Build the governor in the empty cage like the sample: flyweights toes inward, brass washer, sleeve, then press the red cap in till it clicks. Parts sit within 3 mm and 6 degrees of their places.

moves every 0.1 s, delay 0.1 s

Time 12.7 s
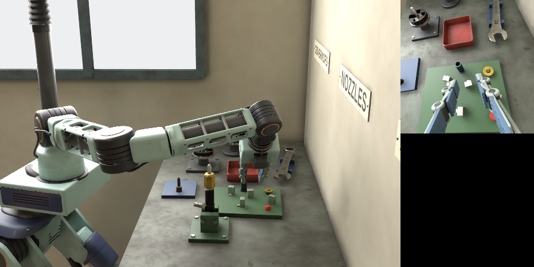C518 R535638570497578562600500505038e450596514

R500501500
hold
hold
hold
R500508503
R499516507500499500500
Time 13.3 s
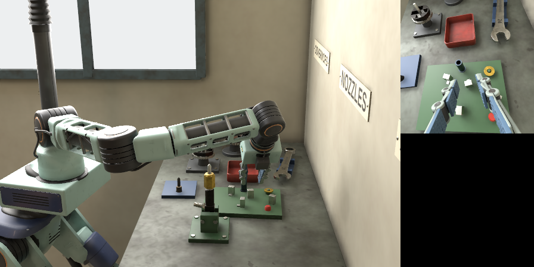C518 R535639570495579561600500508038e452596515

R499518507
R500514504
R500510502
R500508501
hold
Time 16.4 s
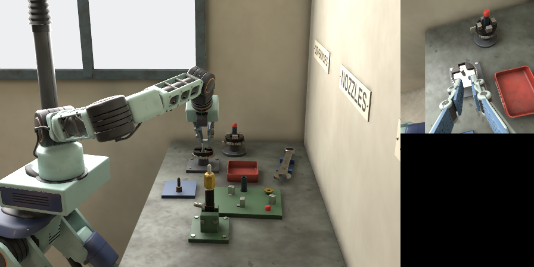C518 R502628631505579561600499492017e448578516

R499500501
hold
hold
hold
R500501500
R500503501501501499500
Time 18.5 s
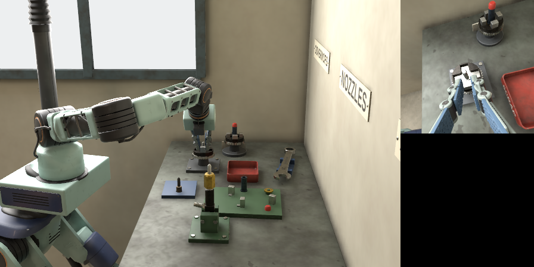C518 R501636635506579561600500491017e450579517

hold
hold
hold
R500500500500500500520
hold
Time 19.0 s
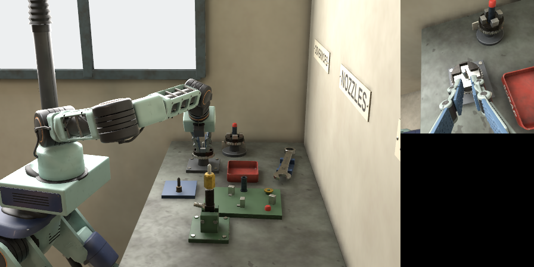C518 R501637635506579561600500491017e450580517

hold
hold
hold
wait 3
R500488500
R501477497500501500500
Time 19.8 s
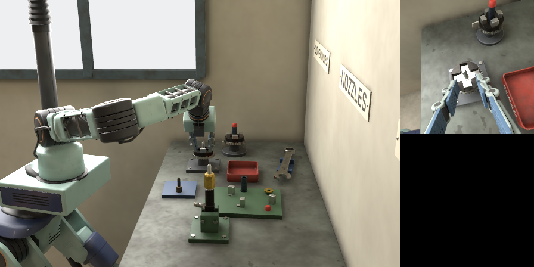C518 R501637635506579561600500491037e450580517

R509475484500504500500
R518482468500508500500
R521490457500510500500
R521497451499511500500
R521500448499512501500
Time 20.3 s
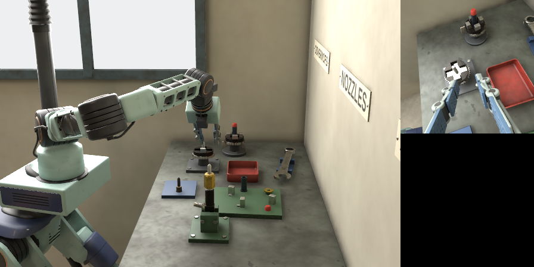C518 R506628623512579560598499481037e442576513

R519502447499512501500e474506484
R518506447499511500500
R517510448499508500500
R513517452499504500500
R511522457500502500500
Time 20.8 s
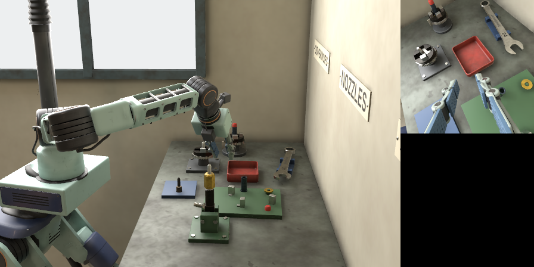C518 R516630594523580556593500462037e428581504

R507522467
R504517478
R502510490
R501503497
R500500500
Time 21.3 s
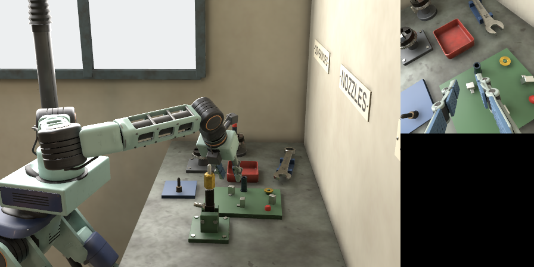C518 R519639579524579556592500461037e424589501

hold
hold
R502507503
R503513506
R503515506
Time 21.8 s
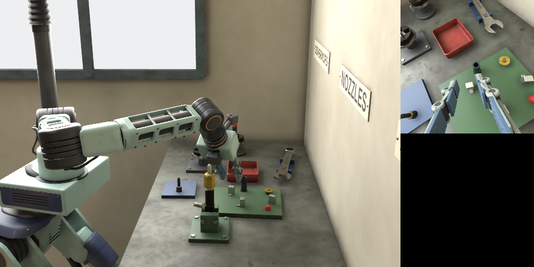C518 R520640579524580556592500460037e424589501

R502513504
R501510501
R500507500
hold
hold
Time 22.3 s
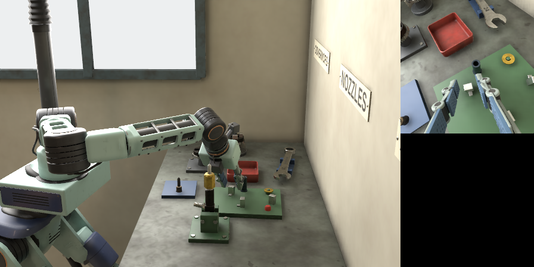C518 R521647581524580556592500460037e426591501

R500500500
hold
R500500500499501500463
hold
R500500500500500500500
hold
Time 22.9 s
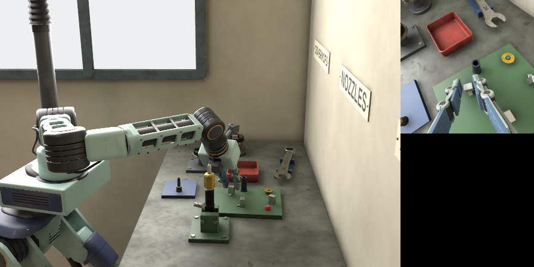C518 R521647581525580555591500460019e426591501

hold
hold
R500498500
R500489501
R502478502500499500500
R510470509500497500500
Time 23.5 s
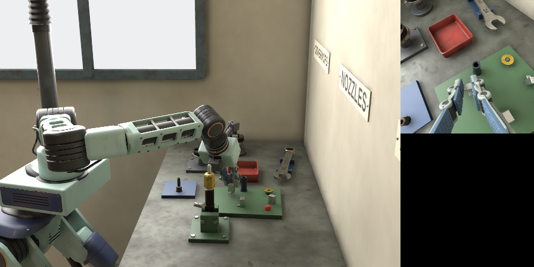C518 R521644581524580555592500460017e426590501

R519466518501495500500
R526468528502493500500
R528472533502493499500
R520479540501493499500
R509483546501492499500
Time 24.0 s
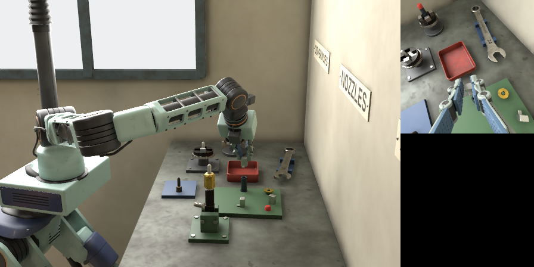C518 R532627594518579559596501470017e441584509

R496488549500492499500e524496519
R486492548500493499500
R478496547500493500500
R474498545500493500500
R472500545500494500500
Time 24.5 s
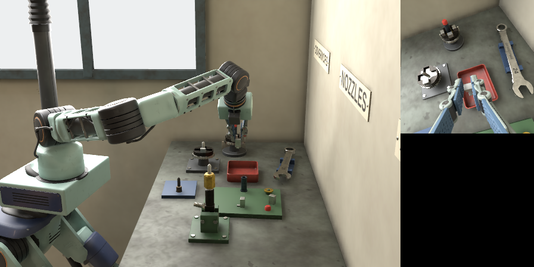C518 R527623620510579561599500485017e454581520

R470501544500495500500
R469503542
R469506539500499501500
R468511535
R469516529499500500500
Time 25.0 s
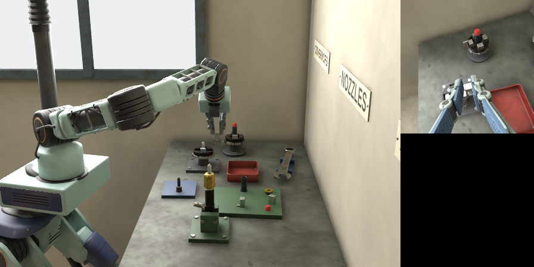C518 R511625643506580560600500490017e458575527

R476518516
R484517506
R493510499
R498503499
hold
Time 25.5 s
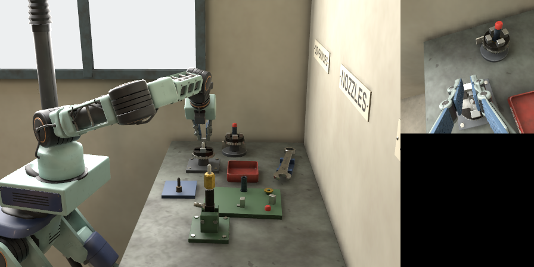C518 R502632649506580560599500490017e459572528

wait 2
R500501499
R500502497
R500503496
R500503496501500500500
R500504498
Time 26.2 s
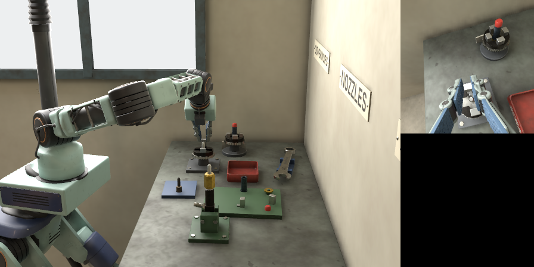C518 R502633648506580560600500490017e458573528

R500505499
R500506500
R500505500
R500505500
R500505500
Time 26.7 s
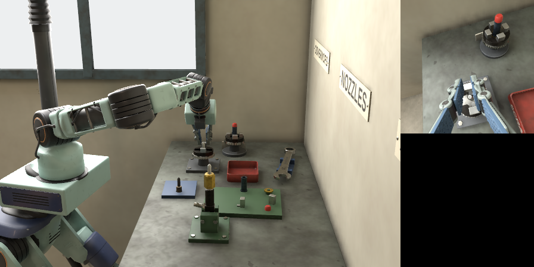C518 R502636648506580560600500490017e458574527

R500504500
hold
hold
R500502500500500500520
hold
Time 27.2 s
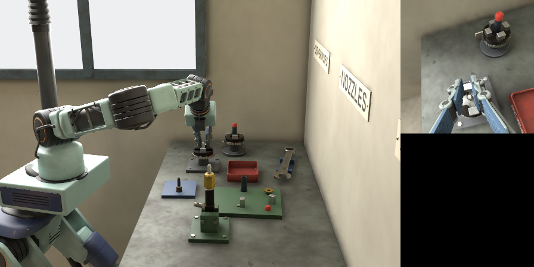C518 R502637648506579560600500490017e459575527

hold
hold
hold
hold
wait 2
R500489500
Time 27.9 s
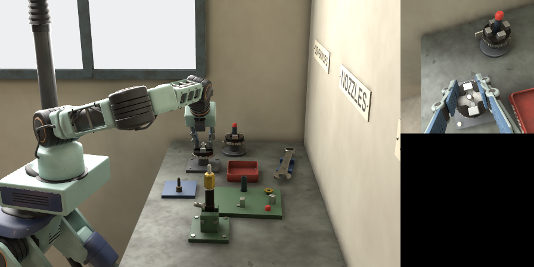C518 R502638648506579560600500490037e459575527

R501478498
R508473489500502500500
R517475479500505500500
R524483469500508500500
R528493462500510500500
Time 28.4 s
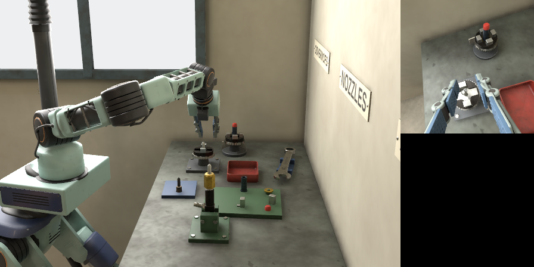C518 R506626641510579560599499485037e455572525

R529500457500511501500
R528501456500511501500
R526500456500511500500
R526500455500511499500
R525500454500512499500
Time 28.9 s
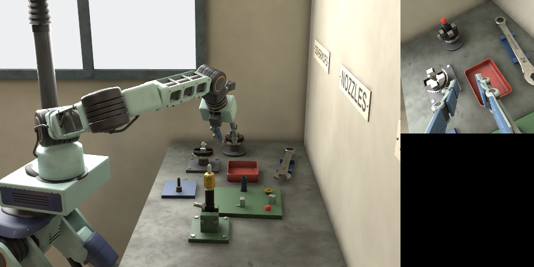C518 R521626618521579557594500465037e445573516

R525501454500512500500e484505488
R524502455500511500500e488508490
R524503455500509500500e489508491
R523505454500507499500
R521508454500506499500
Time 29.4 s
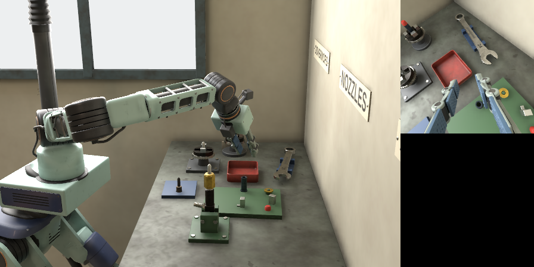C518 R534626592532579553586500448037e437577510

R520512455
R520515456
R518519458
R514520461500500500500
R510517470
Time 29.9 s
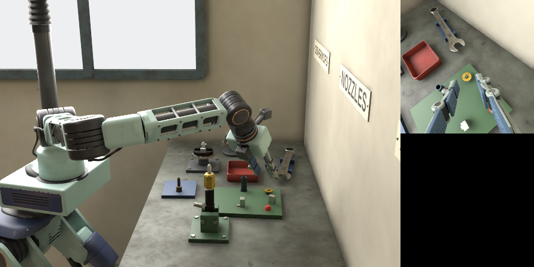C518 R543634568534578552584500445037e436586506

R507513480
R503506491
R501502497
hold
hold
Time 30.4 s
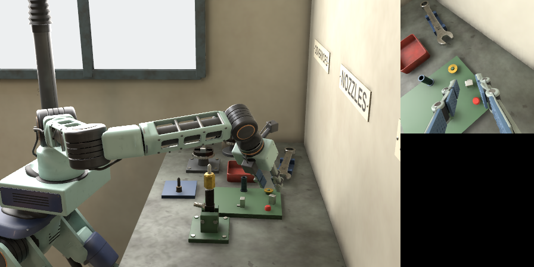C518 R546639561534578552584500445037e436591506

hold
R502507503
R504514506500501500500
R504516506
R502513504
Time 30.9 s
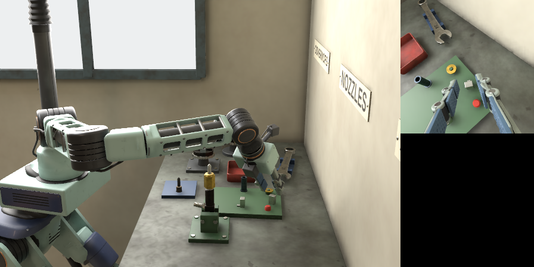C518 R547643562534578552583500444037e437592506

R501510502
R501507501
R500504500
hold
hold
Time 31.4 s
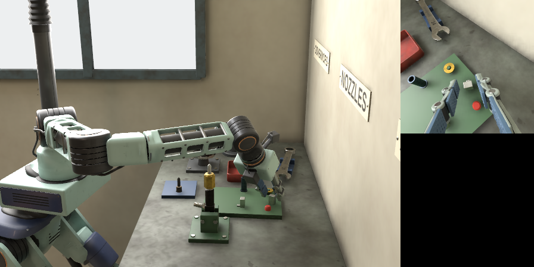C518 R547647563535578552583500444037e438594506

hold
R500500500500500499463
hold
hold
hold
hold
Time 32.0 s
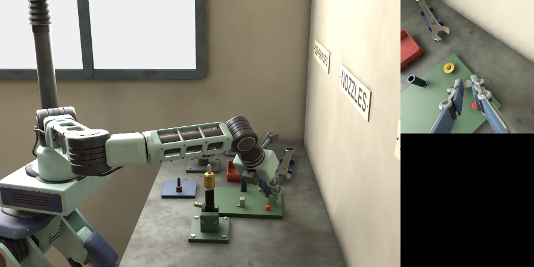C518 R547647563535578552583500444018e437594506

hold
R500493500500501500500
R500482500500502500500
R502470506500505500500
R506461515501511500500
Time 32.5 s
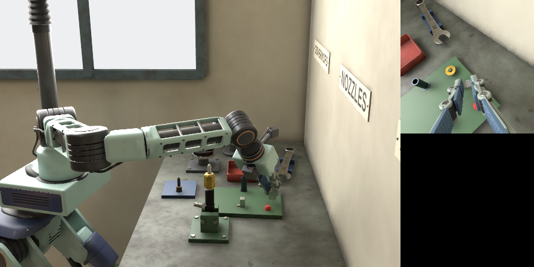C518 R547642563537578551582500442017e437592506

R507459526501515499500
R507462533501518499500
R501470536501518499500
R492479537501517500500e493452518
R484486535501517500500e490450522
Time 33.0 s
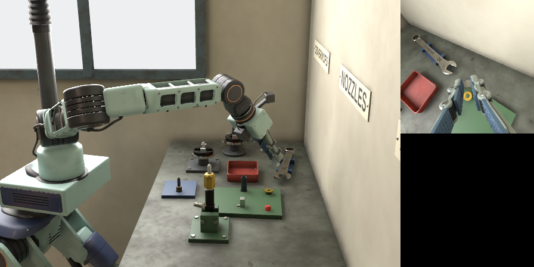C518 R550623579551577538561499421017e436570512

R480490534500517500500e488447528
R478493532500516501500e488447536
R477496530500516501500e488449542
R476497530501516501500e487452547
R474498530501516501500e486454553
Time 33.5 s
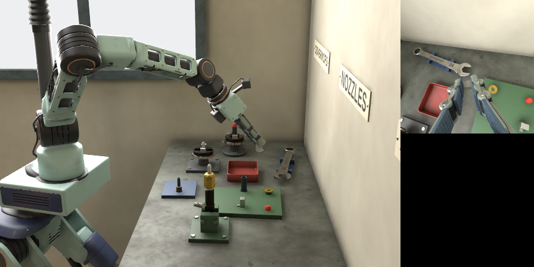C518 R539619597560577521534499406017e430542529

R471498532500517501500e486459557
R468499533500518501500
R466500535500518501500
R464501537500518501500
R463501538500515501500
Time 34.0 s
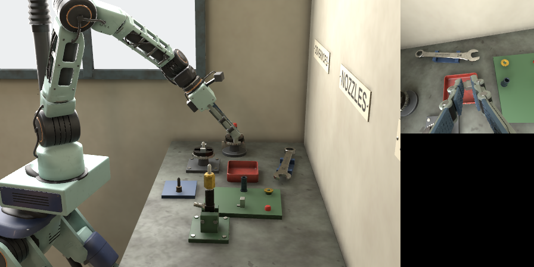C518 R522618615564577501502499400017e422521561

R462503539500509501500
R462506537
R462509536501501501500e500499518
R463513535e508501515
R465520531e518504514
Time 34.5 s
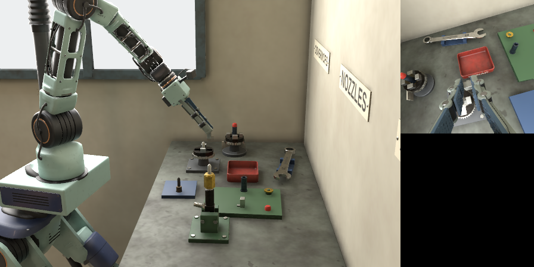C518 R502621636563578494490500400017e418516579

R472523522e523507511
R482523510
R490518503
R496509501
hold
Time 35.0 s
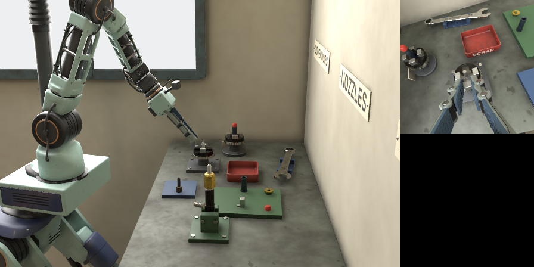C518 R491632644562578494490500400017e428519585

hold
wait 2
R501500500
R503501500
R505502500
R505502500500500499500
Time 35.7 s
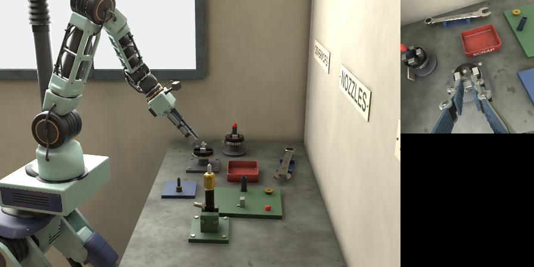C518 R492632644562578494491500400017e429519585

R504503500
R502504500
R502505500
R501505500
R500505500
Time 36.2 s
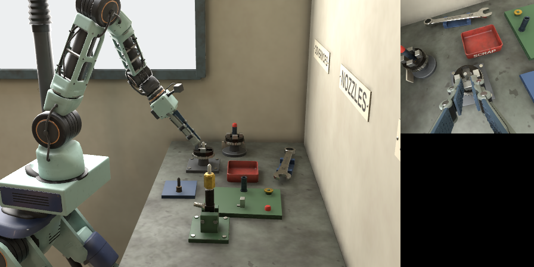C518 R494634644563577494490500400017e433521585

R499505500
R500505500
R500505500
R500503500
R500501500
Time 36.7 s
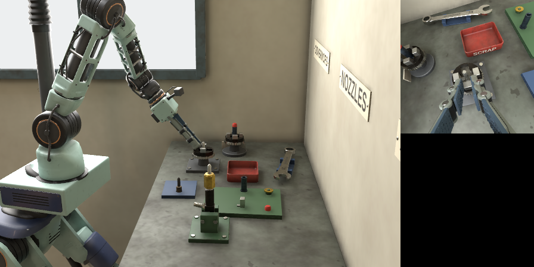C518 R493637644563577494491500400017e436522586

hold
hold
R500500500500500500520
hold
hold
hold
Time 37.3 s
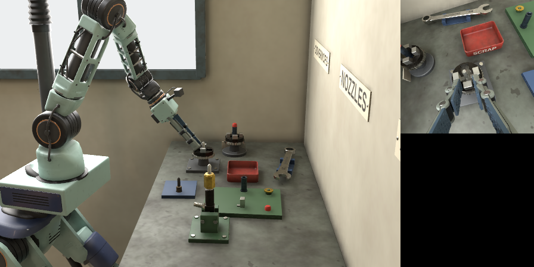C518 R493637644563577494491500400031e436522586

hold
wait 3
R500488500
R503476498
R514473491
R528478481e480493486
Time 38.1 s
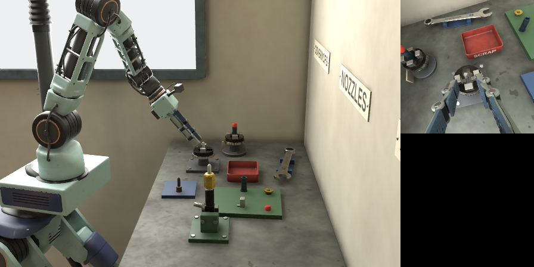C518 R494632644563577494491500400037e430520585

R538487473e493498483
R541495467500500499500e502502483
R538499461500500498500e500501484
R533500456500500498500
R528500452500501497500
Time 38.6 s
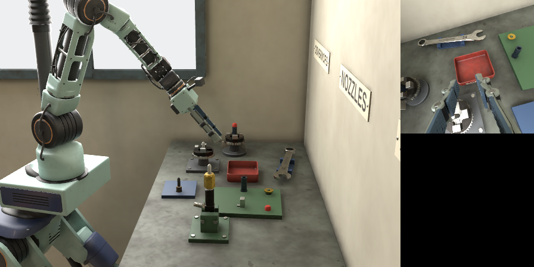C518 R513625628563577494491500400037e426519577

R525500451500502497500
R521500450499503497500
R519501448499503496500
R515504447499503496500e494501487
R511507446500503496500e497503483
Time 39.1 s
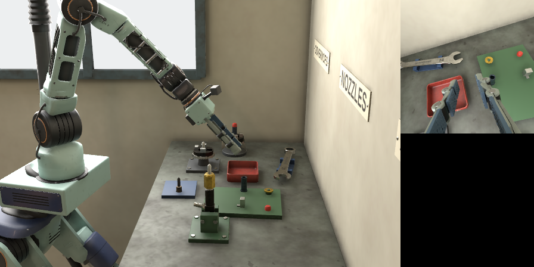C518 R525626601567574491487500401037e421518571

R506512447500503496500e500504479
R500516448499503497500e502507472
R495519452499502498500e501511465
R491521456499502498500
R490518467500502498500
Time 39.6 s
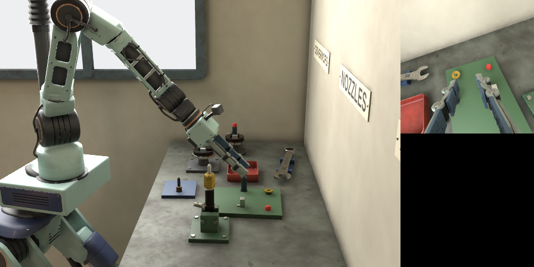C518 R527633572571570488483500402037e421521557

R492513479
R496507489
R499503497
hold
hold
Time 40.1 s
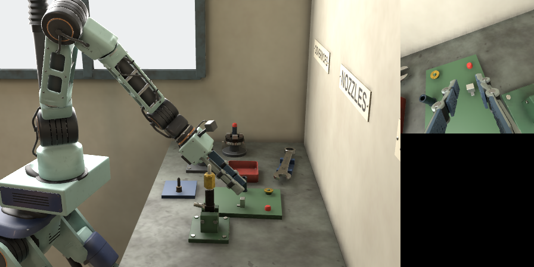C518 R523639562572568487481501402037e420526546

hold
R505506498499500500500
R509512497
R509515497
R505512499499500499500
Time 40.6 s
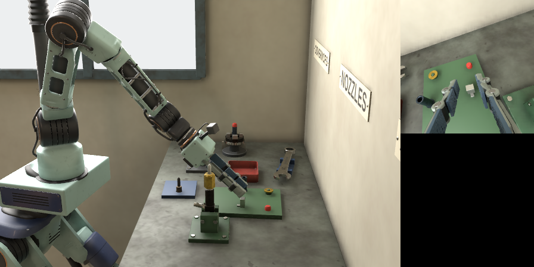C518 R525642561571569486481500402037e423529543

R502510500
R501507500
hold
hold
hold
